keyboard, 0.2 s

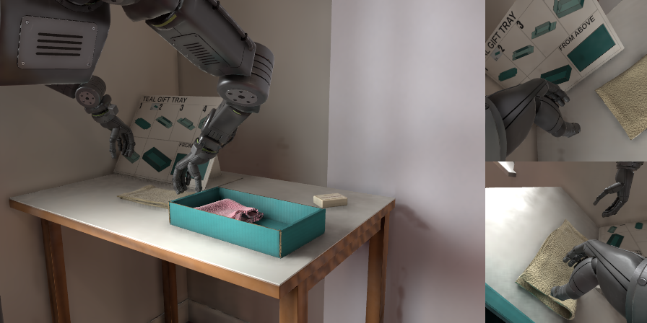R -146 304 1100, 0 100 0, -82 0 57, 49, tips 12 8 105, 18 70 105, 3 70 105, -11 71 102, -23 73 92. L -356 229 1248, -4 100 -7, -50 -9 -86, 43, tips 12 -12 105, 18 -67 105, 3 -68 105, -11 -68 102, -24 -69 92. Base. Camera 1082, 0 20 98, 100 1 0

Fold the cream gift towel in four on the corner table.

R> a1 f7
